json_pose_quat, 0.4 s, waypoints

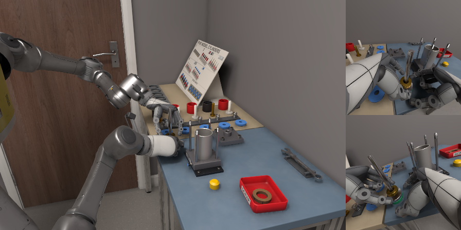R 610 31 22, 31 75 -59, 93 -38 0, 41, tips 12 12 134, 16 90 136, 7 47 80, -11 43 71. L 622 61 51, 1 -62 -78, -100 -1 -1, 33, tips 13 -16 134, 16 -82 136, 7 -47 80, -11 -43 71. Base. Camera 444 -740 500, 21 89 -42, 97 -24 -2
{"right": {"position": [0.610, 0.031, 0.022], "rotation": [0.253, -0.740, -0.496, -0.376], "gripper": 0.041, "thumb": [0.012, 0.012, 0.134], "index": [0.016, 0.090, 0.136], "middle": [0.007, 0.047, 0.080], "ring": [-0.011, 0.043, 0.071]}, "left": {"position": [0.622, 0.061, 0.051], "rotation": [0.228, 0.671, -0.665, 0.237], "gripper": 0.033, "thumb": [0.013, -0.016, 0.134], "index": [0.016, -0.082, 0.136], "middle": [0.007, -0.047, 0.080], "ring": [-0.011, -0.043, 0.071]}, "base": [0.000, 0.000, 0.000]}

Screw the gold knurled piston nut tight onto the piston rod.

{"right": {"position": [0.618, 0.051, 0.017], "middle": [0.007, 0.047, 0.079]}, "left": {"position": [0.619, 0.060, 0.051], "rotation": [0.190, 0.765, -0.554, 0.269], "gripper": 0.026, "thumb": [0.013, -0.022, 0.133], "index": [0.016, -0.075, 0.135], "middle": [0.007, -0.047, 0.079], "ring": [-0.011, -0.043, 0.070]}}
